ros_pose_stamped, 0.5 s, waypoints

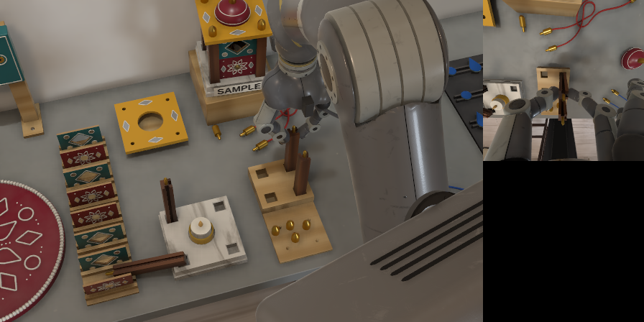R 519 -122 955, -1 -4 -100, -23 -97 4, 11, tips 0 -19 175, 30 117 163, 0 16 177, -30 117 163. Base. Camera -81 334 1931, 50 -29 -82, -49 -87 1
pose: {position: {x: 0.5189, y: -0.1215, z: 0.9555}, orientation: {x: 0.993, y: -0.116, z: -0.003, w: 0.018}}
gripper: {position: 0.0115}
thumb: {thumb_x: 0.0000, thumb_y: -0.0188, thumb_z: 0.1750}
index: {index_x: 0.0303, index_y: 0.1172, index_z: 0.1634}
middle: {middle_x: 0.0000, middle_y: 0.0160, middle_z: 0.1768}
ring: {ring_x: -0.0303, ring_y: 0.1173, ring_z: 0.1631}
base: {forward: 0.0000, left: 0.0000, turn_left: 0.000}

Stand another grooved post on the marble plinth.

pose: {position: {x: 0.5146, y: -0.1107, z: 1.0099}, orientation: {x: 1.000, y: -0.011, z: 0.001, w: 0.018}}
gripper: {position: 0.0000}
thumb: {thumb_x: 0.0000, thumb_y: -0.0012, thumb_z: 0.1675}
index: {index_x: 0.0303, index_y: 0.1027, index_z: 0.1728}
middle: {middle_x: 0.0000, middle_y: -0.0100, middle_z: 0.1649}
ring: {ring_x: -0.0303, ring_y: 0.1018, ring_z: 0.1736}
base: {forward: 0.0001, left: 0.0000, turn_left: 0.000}
